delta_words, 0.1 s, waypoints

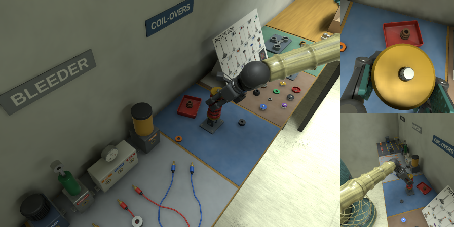R 181 668 670, -36 86 36, 71 1 70, 53. Camera 818, -1 74 67, 100 1 0

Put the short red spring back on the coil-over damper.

R right 1 up 1 tipaway 1 close 9
